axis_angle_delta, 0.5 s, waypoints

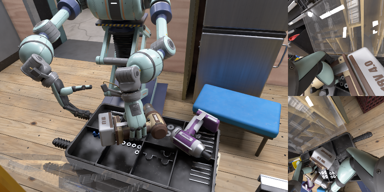R 691 55 763, -25 93 -26, 42 -13 -90, 96, tips 15 -9 124, 21 102 125, 4 103 125, -12 103 122. L 745 232 674, -10 -16 -98, -82 -54 17, 11, tips 17 -35 122, 24 -61 124, 4 -60 124, -12 -66 121. Camera 1189 404 1252, -74 -19 -65, -20 98 -6

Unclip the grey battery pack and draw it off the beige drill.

right position: -0.1 0.0 0.2; rotation: 0.18 -0.98 -0.13 0.1; gripper: 9.6; thumb: 0.0 0.0 0.1; index: 0.0 0.0 0.1; middle: 0.0 0.0 0.0; ring: 0.0 0.0 0.0
left position: -5.5 -2.7 4.1; rotation: -0.42 -0.31 -0.85 16.0; gripper: 0.0; thumb: 0.3 -3.3 -1.7; index: -0.4 2.2 -0.9; middle: 0.0 0.8 -0.4; ring: 0.1 0.7 -0.2
